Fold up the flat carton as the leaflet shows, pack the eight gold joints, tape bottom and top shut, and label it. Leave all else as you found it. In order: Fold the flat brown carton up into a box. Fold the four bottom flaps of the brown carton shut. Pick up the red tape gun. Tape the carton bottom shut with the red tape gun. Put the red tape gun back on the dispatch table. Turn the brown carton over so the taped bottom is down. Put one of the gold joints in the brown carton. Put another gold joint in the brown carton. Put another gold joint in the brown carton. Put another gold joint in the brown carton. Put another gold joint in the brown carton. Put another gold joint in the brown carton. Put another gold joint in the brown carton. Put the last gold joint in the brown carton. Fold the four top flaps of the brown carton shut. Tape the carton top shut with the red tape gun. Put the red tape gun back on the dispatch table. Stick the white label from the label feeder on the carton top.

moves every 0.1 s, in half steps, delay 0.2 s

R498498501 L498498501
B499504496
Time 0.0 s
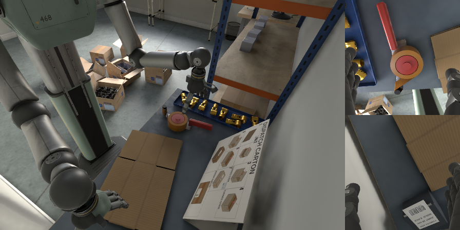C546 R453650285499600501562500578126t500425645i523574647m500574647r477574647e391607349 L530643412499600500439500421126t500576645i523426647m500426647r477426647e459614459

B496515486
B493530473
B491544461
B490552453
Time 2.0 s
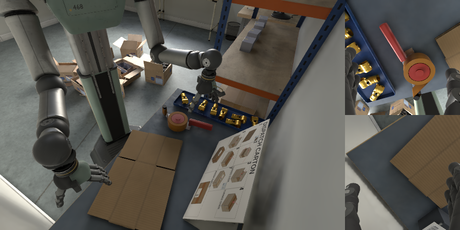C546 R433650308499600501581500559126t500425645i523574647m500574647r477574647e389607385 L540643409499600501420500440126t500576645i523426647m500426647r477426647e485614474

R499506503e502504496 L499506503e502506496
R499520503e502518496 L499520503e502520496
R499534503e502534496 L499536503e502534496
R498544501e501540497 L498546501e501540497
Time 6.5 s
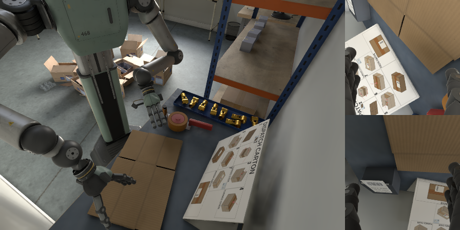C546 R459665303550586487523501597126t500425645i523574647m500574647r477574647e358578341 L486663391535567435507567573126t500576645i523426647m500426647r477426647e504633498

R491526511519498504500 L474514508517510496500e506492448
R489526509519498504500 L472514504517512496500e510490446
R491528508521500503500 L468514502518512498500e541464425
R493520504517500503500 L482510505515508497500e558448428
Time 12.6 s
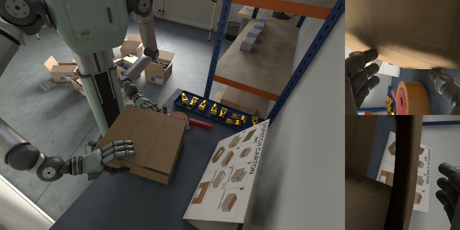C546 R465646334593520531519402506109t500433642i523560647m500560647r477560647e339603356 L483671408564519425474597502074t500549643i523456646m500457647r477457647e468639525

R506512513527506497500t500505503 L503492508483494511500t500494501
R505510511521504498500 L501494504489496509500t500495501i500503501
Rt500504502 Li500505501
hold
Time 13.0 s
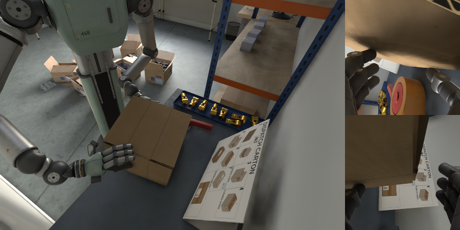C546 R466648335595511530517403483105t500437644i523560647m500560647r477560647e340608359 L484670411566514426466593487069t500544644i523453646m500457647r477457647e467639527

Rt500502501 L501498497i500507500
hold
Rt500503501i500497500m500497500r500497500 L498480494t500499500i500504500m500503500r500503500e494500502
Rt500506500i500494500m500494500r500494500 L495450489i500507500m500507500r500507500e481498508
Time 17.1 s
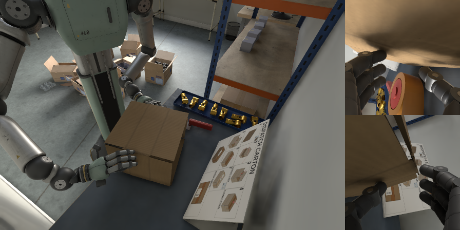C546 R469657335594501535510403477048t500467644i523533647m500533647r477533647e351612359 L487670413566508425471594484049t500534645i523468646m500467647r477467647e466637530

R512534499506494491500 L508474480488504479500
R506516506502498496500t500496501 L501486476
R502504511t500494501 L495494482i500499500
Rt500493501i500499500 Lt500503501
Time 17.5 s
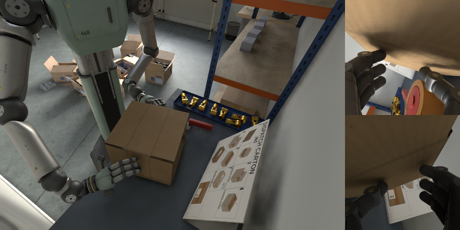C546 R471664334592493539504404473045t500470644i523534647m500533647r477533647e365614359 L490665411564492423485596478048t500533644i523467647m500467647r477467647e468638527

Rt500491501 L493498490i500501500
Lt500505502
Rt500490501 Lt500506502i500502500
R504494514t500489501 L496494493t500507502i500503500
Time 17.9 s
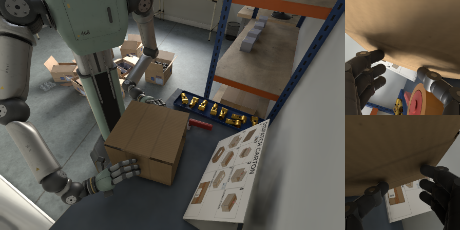C546 R470664333592493538504404473045t500470644i523534646m500533647r477533647e365614359 L489664410564492424485596478046t500531644i523465647m500467647r477467647e468638527

R502486511t500488501i500498500 L498484497t500508502
R501472509504500507500t500488501 L501470497499502510500t500508501i500503500
R498456511509502521500t500490501i500500501 L502456496503504522500t500508501
R492450513511506531500i500501500 L506452491507510532500
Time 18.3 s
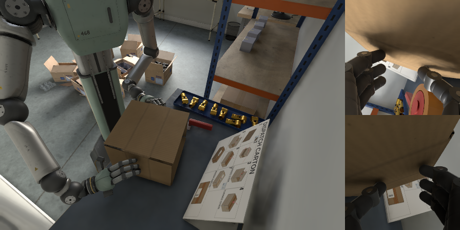C546 R470660333593497537508404472053t500462645i523532646m500533647r477533647e361613358 L490660410564497423480596479049t500534645i523468647m500467647r477467647e469638528

R484454513512510533500t500496501 L511456488508514533500e554482520
R480460513514514532500t500498501 L515462483508516533500t500506501
R479464512514518529500t500500501 L521466477509520532500i500499500
R476470514515520526500t500501501 L521470474510524529500
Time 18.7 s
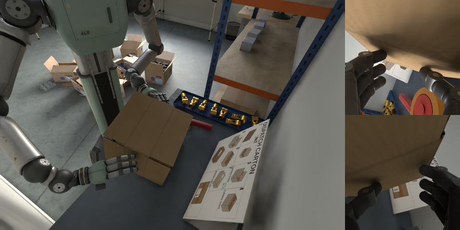C546 R466652332594515530525410465056t500459645i523533647m500533647r477533647e344610359 L492653408557514419459590487050t500535645i523469647m500467647r477467647e479633534

R475472517517520525500t500502501 L521472474509524528500
R473474518517522525500t500502501 L522474471510524527500i500498500
R474476519517524522500 L521478467512526526500
R474480522518524519500t500500501 L522482464511528524500
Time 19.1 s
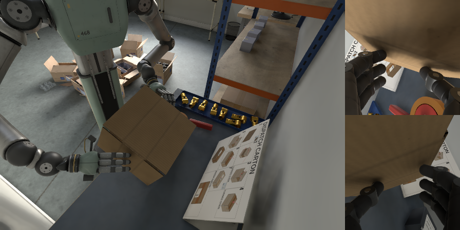C546 R459647332593534515537421451051t500465645i523533646m500533647r477533647e331606362 L498647402535533412439579505050t500535645i523468646m500467647r477467647e499625535

R475482524518524519500t500499500 L522484464513528523500
R478484524518526519500 L519486463514526522500
R478484524519526518500 L520488461516526521500
R477488527521526517500t500495500 L520490461517528522500
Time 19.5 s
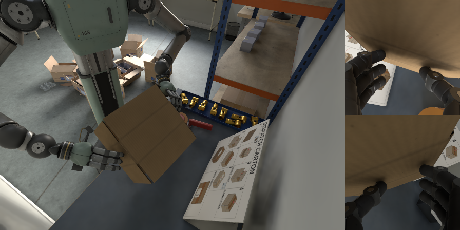C546 R453645333589546503538432437047t500468645i523533646m500533647r477533647e322601364 L503645395515545412431569523050t500535645i523467646m500467647r477467647e523607531

R479490526522528514500t500494501 L518492462519528521500t500505500
R482492527522528514500t500494501 L516494458520526520500
R482494527522526514500t500494501e492484496 L515496457521526517500t500505500
R483494525523526513500t500494501 L513498455521526517500i500499501
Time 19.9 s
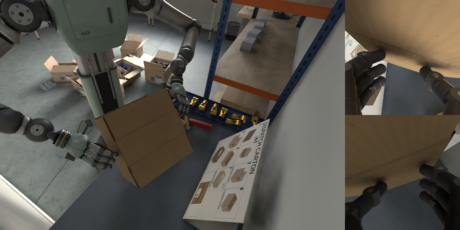C546 R446644337580559493531449420048t500467645i523533646m500533647r477533647e317596365 L509644386488559420430552549050t500535645i523467646m500467647r477467647e533599520

R483496525523526513500t500494501 L511500455521526517500
R487500523524526511500 L506502455523524516500
R488502522525526509500t500495501 L505504456526522514500
R491504523527524511500 L502506456526522514500t500503501i500501500
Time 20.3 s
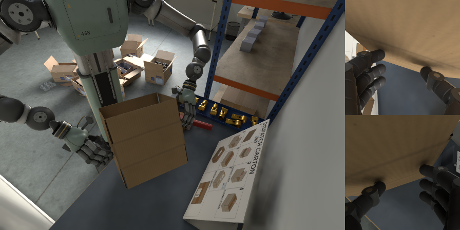C546 R442645341572569490519467408051t500465645i523533646m500533647r477533647e316594363 L513645377467569435436534569051t500536645i523466647m500467647r477467647e537599501

R493506522528522510500 L500510457528522513500
R494510521530522509500 L498514461529520512500i500501499e493460373
R496514519530520509500t500497500 L496518464531516511500t500502501i500502499e486446375
R500518514532516508500 L494522473533512510500e476442374
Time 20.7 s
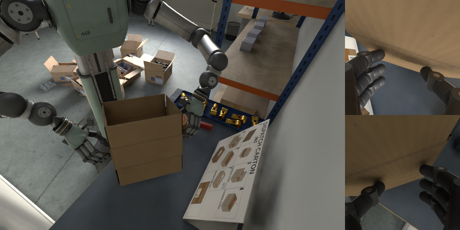C546 R439649344564577495506488401051t500464645i523533646m500533647r477533647e319595362 L515648369451576458446512583051t500536645i523466647m500467647r477467647e538593475

R502522511534512508500 L492526481533510510500e464442373
R504524507528508506500 L492526488526504507500e463456400
R506526506 L494528494e475478444
R504520507t500497501 L493524500503500501500i500502500e487496477
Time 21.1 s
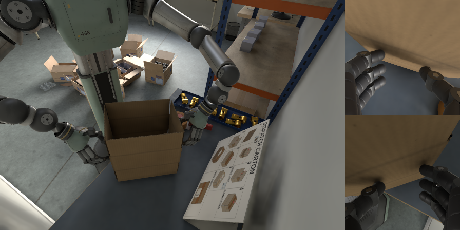C546 R438655345559580508500510401051t500465645i523533646m500533647r477533647e325598360 L515654365445580477451490586050t500535645i523467646m500467647r477467647e532581451

R504508507 Li500501500
L493506504
hold
R507496503t500498501
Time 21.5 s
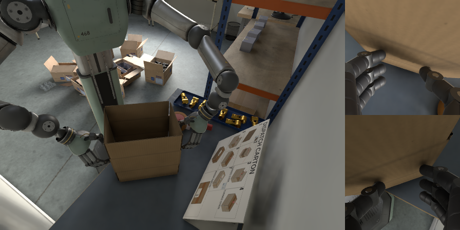C546 R438657346559580509500510401051t500464645i523533646m500533647r477533647e325599361 L515656366444580477451490587050t500535645i523467646m500467647r477467647e531580449

R508494502 L496500501
R514490500 L501494497
R518490498t500498500 L504496495i500500501e492488484
R518496495t500498500 L504502492e487484477
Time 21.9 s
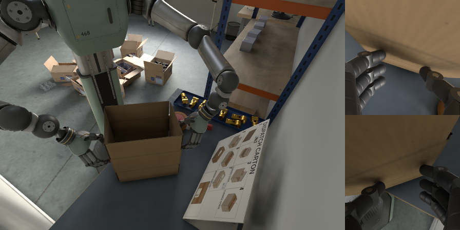C546 R439657346559580509500511401051t500465645i523533646m500533647r477533647e326599360 L516656365445580478451490586050t500535645i523467646m500467647r477467647e531580449

R501500494 L513504498e487484477
R473496492 L532500508e491478479
R460496493t500499500 L538498513t500501500e494480484
R476496497t500501500 L520496508t500498500e495486489
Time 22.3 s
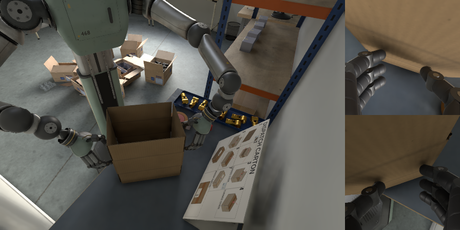C546 R438657344559580508500510401052t500464645i523533646m500533647r477533647e325599360 L521657365444580477451490587052t500537646i523467647m500467647r477467647e530576445

L503500505t500498499i500500499e494496492
hold
Rt500501500
R499498503
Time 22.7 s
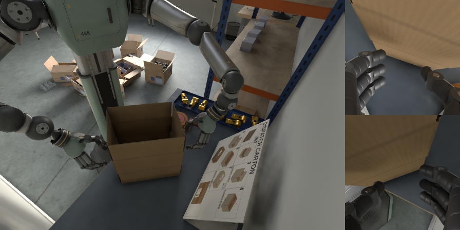C546 R436657343560580508499510401051t500464645i523533646m500533647r477533647e322597361 L524657365444580477451490586050t500535645i523468646m500467647r477467647e530574445

hold
R496498505 L497498507
L497500507
hold
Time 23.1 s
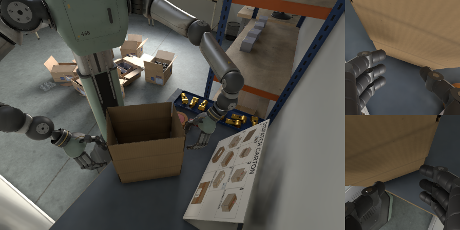C546 R435657343560580508499510400051t500465645i523533646m500533647r477533647e322597361 L524657366445580477451490586050t500535645i523467646m500467647r477467647e530574445

L498498504
hold
R499496503
R499490503e505494497 L498490504e494492492
R499476503e505480497 L498476504e494480492
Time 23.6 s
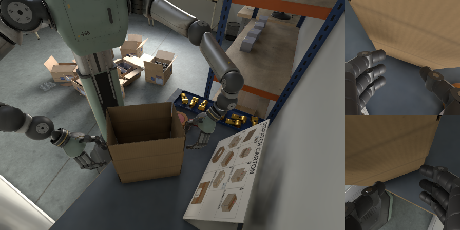C546 R435656343560580508499510400051t500465645i523533646m500533647r477533647e322597361 L523657366444580477451490586050t500535645i523467646m500467647r477467647e530574445

R499462503e506468498 L498462504e494466492
R499452503e506460498 L499452506e496458493
R499448503e505458497 L499448506e497454495
R499454503e505462497 L498454504e496458493
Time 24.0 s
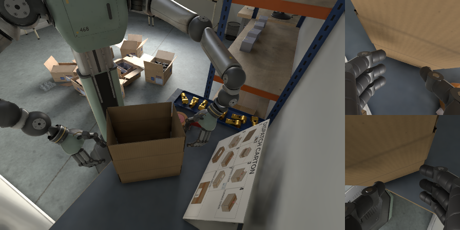C546 R435647343560580507499510400051t500465645i523533646m500533647r477533647e322590361 L524648366444580477451490586050t500535645i523467646m500467647r477467647e530568446

R499458503e506464498 L498458504e494460492
R498462501e506464498 L498460504e493460490
R498462501e506464498 L498460504e493460490
R499458503e506462498 L498458504e494460492
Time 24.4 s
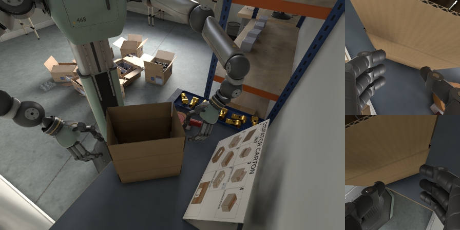C546 R435639343560580508499510400051t500465645i523533646m500533647r477533647e322581361 L523640366444580477451490586050t500535645i523467646m500467647r477467647e530558446

R501456504e506462498 L499456506e494458492
R499456503e506462498 L499456506e494458492
R499458503e506462498 L498458504e493458490
R499468503e506464498 L498468504e489462488
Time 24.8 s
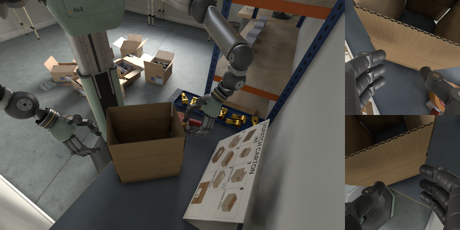C546 R435629343560580508499510400051t500465645i523533646m500533647r477533647e322572361 L523629366444580477451490586050t500535645i523467646m500467647r477467647e530549446

R499484503e507480500 L498484504e489478488
hold
hold
hold
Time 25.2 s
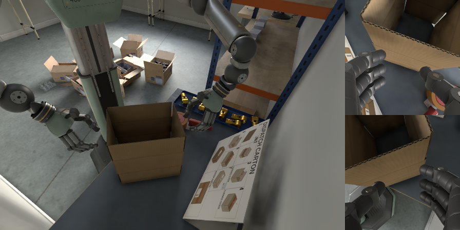C546 R435627343559580508499510401051t500465645i523533646m500533647r477533647e322566361 L523627366444580477451490586050t500535645i523467646m500467647r477467647e530544445

hold
R501490504498496501500 L500494507499500498500i500499500m500499500r500499500
R508454509489472509500t500497500i500504500m500504500r500504500 L513478513493504493500t500504500i500496500m500496500r500496500e519486526
R516418513482448517500t500493500i500508500m500507500r500507500 L525466519485508488500t500507500i500492500m500492500r500492500e536476548
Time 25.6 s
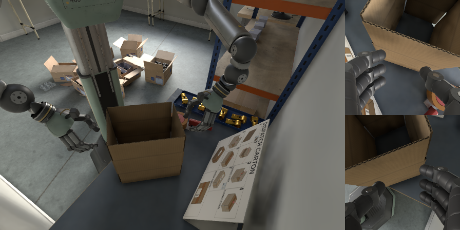C546 R435626343559580508500510400051t500465645i523533646m500533647r477533647e322566361 L524626366445580477451491587050t500535645i523467646m500467647r477467647e530544446

R517418511482444517500t500490500i500510500m500510500r500510500 L523474516485512488500t500510500i500490500m500490500r500490500
R513440508486448514500t500488500i500511500m500511500r500511500e572464450 L508490509489516491500t500512500i500488500m500489500r500489500
R508450504489450512500t500488500i500511500m500512500r500512500e559436449 L499494503491518489500t500512500i500488500m500488500r500488500
R505450504489446509500t500487500i500512500m500512500r500512500e555410449 L498494501489522488500t500513500i500488500m500488500r500488500
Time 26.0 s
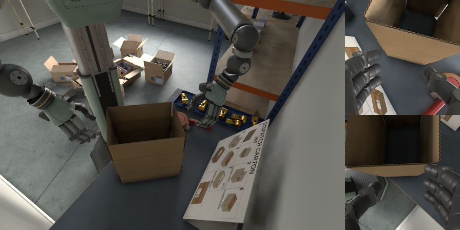C546 R438611345545588518538499407069t500456645i523543647m500543647r477543647e336561350 L528622368450582474458503591069t500544645i523457646m500457647r477457647e536540454

R505452504491442508500t500487500i500512500m500512500r500512500e558400454 L498494504488524489500t500513500i500489500m500488500r500488500
R508456504493438507500t500487500i500512500m500512500r500512500e564402462 L498494504488526489500t500513500i500489500m500489500r500489500
R511458505493432504500t500486500i500511500m500511500r500511500e568398469 L502494506488528486500t500511500i500491500m500491500r500491500
R511464505494428502500t500488500i500511500m500511500r500511500e570404480 L503496505488528486500t500507500i500494500
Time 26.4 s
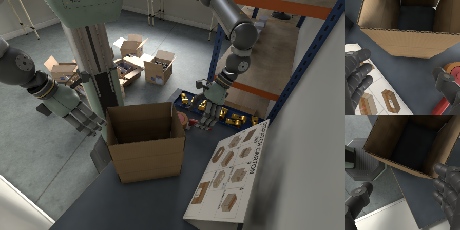C546 R440600346527592529578497438102t500440646i523559647m500559647r477559647e348540341 L528621368453585476479516597101t500560645i523441647m500441647r477441647e536538454

R511470505494426499500t500491500i500511500m500511500r500511500e573418487 L502496506488530486500t500503500
R510480508498428497500t500494501i500509500m500509500r500509500e573426495 L499492503487530487500
R509486506500428493500t500493500e572420503 L499496503489530488500
R509490506502428489500t500495499i500502500m500502500r500502500e572420510 L499494503489530488500
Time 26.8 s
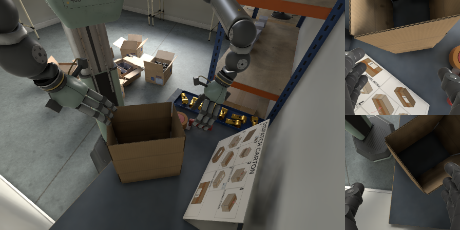C546 R442595348509592537599495489126t500429646i523573647m500573647r477573647e362521338 L529620368457588478503525597109t500564645i523437647m500438647r477438647e536535453

R508496504501428487500e569422517 L499494503489532488500
R508500504501428483500e565436519 L501496504489532488500
R506504506501428480500 L501494504489532488500
R506510508501428480500 L499496506491532487500
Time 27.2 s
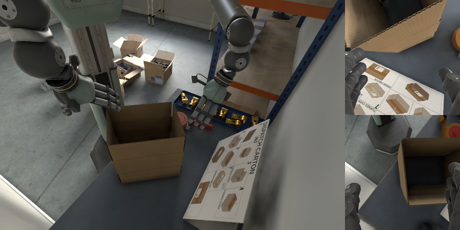C546 R444595348498591540589484542126t500425645i523574647m500574647r477574647e375505342 L529620368460590482529531591109t500564645i523437647m500438647r477438647e536531451

R507512507500430478500 L499494503492530488500
R507514507498430475500 L498494501492530488500
R506516508497432473500 L499496503493532490500
R507516510497430473500 L499494503492534491500
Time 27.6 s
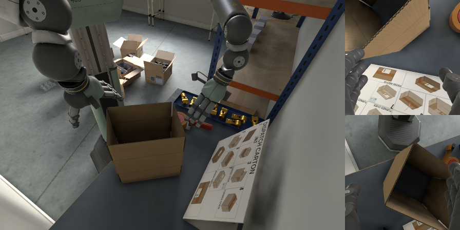C546 R446597349493592538557473577126t500425645i523574647m500574647r477574647e383501344 L530619368464592485549533581109t500564645i523437647m500438647r477438647e535528449

R507516510495432474500 L501496504492532491500
R508516509492432474500 L501496504493532490500
R507516510490432473500 L499494503493534490500
R507516510488434472500e493504497 L499496503494534492500
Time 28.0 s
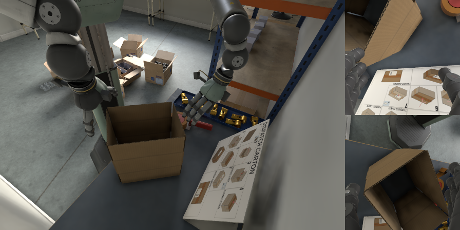C546 R448601351493595531505469595126t500425645i523574647m500574647r477574647e385499345 L530619369467594488570532563109t500564645i523437647m500438647r477438647e533525447

R505514511487434473500e487508494 L499498503494532492500
R505514511482434473500 L499496503494532492500
R507512510479434476500 L498496504494534492500
R509508513477432479500 L499496503496534493500
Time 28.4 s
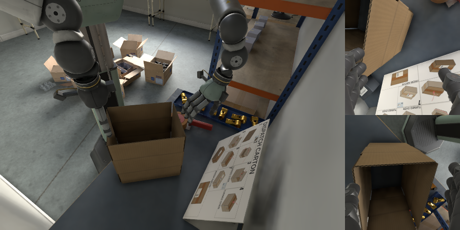C546 R450606352501599517446487583126t500425645i523574647m500574647r477574647e382499344 L531618369471596493587529539109t500564645i523437647m500438647r477438647e531522444

R507504514475434481500e493506497 L502496503496534493500
R507502514473434482500 L501496504496534493500
R507500514470436484500 L498496504497534495500
R509494513467436486500 L501496502499534496500
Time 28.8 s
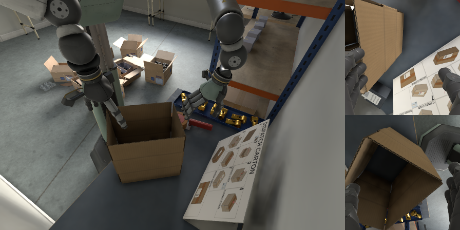C546 R452607354511599500412510546126t500425645i523574647m500574647r477574647e379498344 L531618369475597496596526514109t500564645i523437647m500438647r477438647e528519441

R508490516465436490500e503498501 L505496504501532497500
R506490513472454494500e503506498 L503498505500522500500
R502496506488480496500 L499498503500508500500
hold
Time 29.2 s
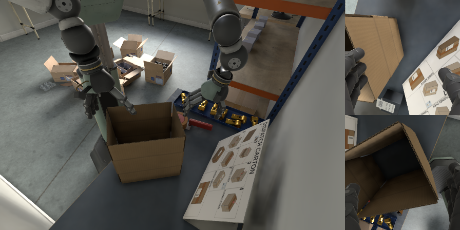C546 R454605357521597485403522508126t500425645i523574647m500574647r477574647e380497345 L532618369476597501597525495109t500564645i523437647m500438647r477438647e524517436

hold
hold
B501495505
B502484516
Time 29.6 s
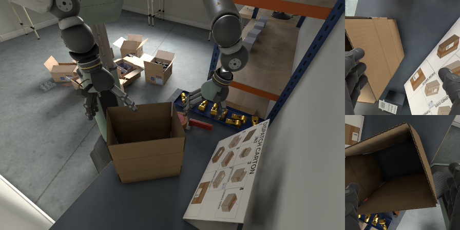C546 R454605357522596485403523505126t500425645i523574647m500574647r477574647e379497344 L532618369476597501597524495109t500564645i523437647m500438647r477438647e524517436

B504469531
L492498498 B506456542
B508449549
R491500494 B508449549
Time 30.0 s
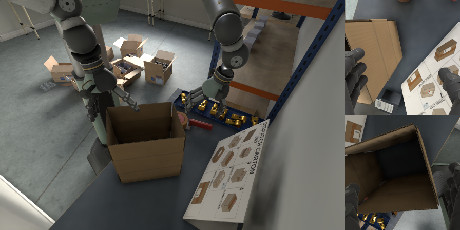C546 R456605352523596487403523495126t500425645i523574647m500574647r477574647e381497334 L532618373475597499597525505109t500564645i523437647m500438647r477438647e518517438

B507455543
R506498508498500501500 B505465534
B503481521
hold
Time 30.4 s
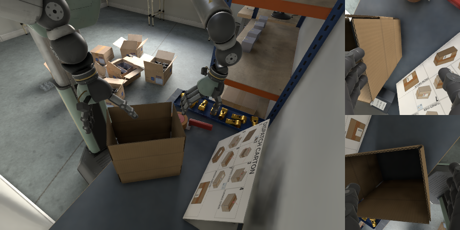C546 R456606344525596490404523485126t500425645i523574647m500574647r477574647e387497318 L530617374476597497596524516109t500564645i523437647m500438647r477438647e508518438

hold
hold
hold
hold
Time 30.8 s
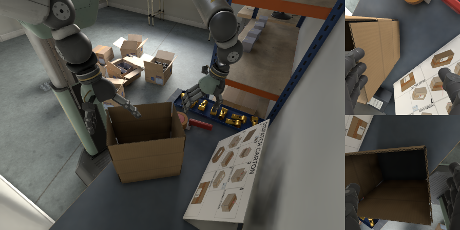C546 R459605347524596490404522483126t500425645i523574647m500574647r477574647e388497317 L532618377476597495595525517109t500564645i523437647m500438647r477438647e508517440

hold
hold
hold
hold
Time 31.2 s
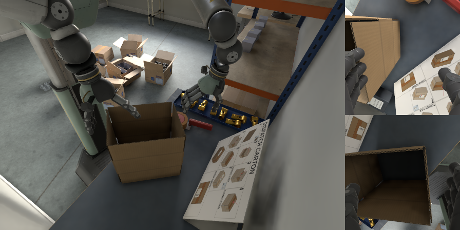C546 R457606345524596490404523484126t500425645i523574647m500574647r477574647e388497317 L531618375476597496596524517109t500564645i523437647m500438647r477438647e508517439

hold
R507520503500498500500 L506542508500498500500e497544485
R516544502500496500500 L509580513500496500500e493572486
R514566500500496500500 L497564509
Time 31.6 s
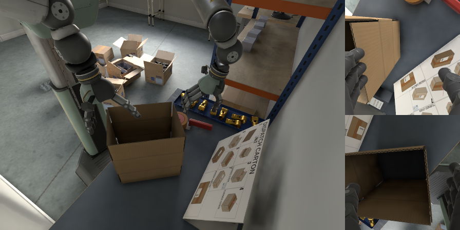C546 R458607346524596490404523483126t500425645i523574647m500574647r477574647e389498317 L532621376476597496595524517109t500564645i523437647m500438647r477438647e508520439

R514572503e524572489 L480518499
R530550509501500497500e529566497 L449500495
R552518513499500496500 L428498493
R559508516 L428506493
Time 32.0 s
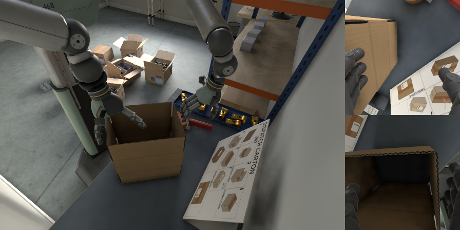C546 R465621347525596491404523481126t500425645i523574647m500574647r477575646e395510316 L525629376476597496595524519109t500564645i523437647m500438647r477439647e509526440

R553518515 L436518494r500497499
R547530510499500506500r500494502 L448528494m500497499r500494499
R540538507497502514500m500497501r500492503 L460530493m500496499r500492498
R531542503495502525500m500496501r500491503 L472522494m500495499r500491498
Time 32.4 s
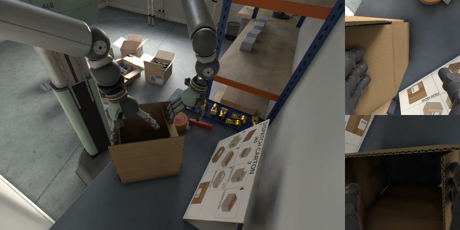C546 R475625349523597490404521481126t500425645i523574647m500576646r477580644e406514322 L515632374476597495595524519107t500564645i523437647m500440647r477443648e510527442

R521542503494500530500r500490504 L483512499m500496499r500490498
R515540504496500522500r500490504 L497496502m500497499r500490498
R509542503496500512500m500497501r500490504 L508480504m500499500
R501542502r500490504 L522462504m500501500r500501500
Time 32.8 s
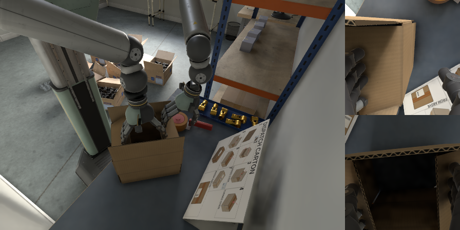C546 R480634350503599487402500481126t500423644i523574647m500574646r477577645e421520335 L512635374476597495595525519111t500565645i523437647m500436646r477434646e510529441

R496544501m500498501r500490504 L535452506r500504501
R494540499t500503502m500500501 L549452508
R494530499m500501500r500493503 L553460511m500501500
R494522499 L533476507
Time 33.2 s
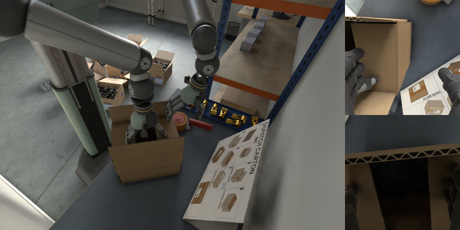C546 R481640350501599486402498481126t500423644i523574647m500573647r477573647e424525338 L519626375476597495595524518110t500564645i523437647m500436646r477436646e510524442

Rt500502501m500501499
Rr500495502
hold
hold
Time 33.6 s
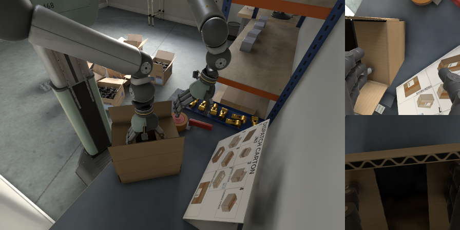C546 R481642350501599486402498481126t500424645i523574647m500574647r477572647e424527338 L524623376476597495595525519110t500565645i523437647m500437646r477437647e510522442

Rt500502500r500496501
L497498499
L499500498
Rr500496501 L499500498
Rr500497501
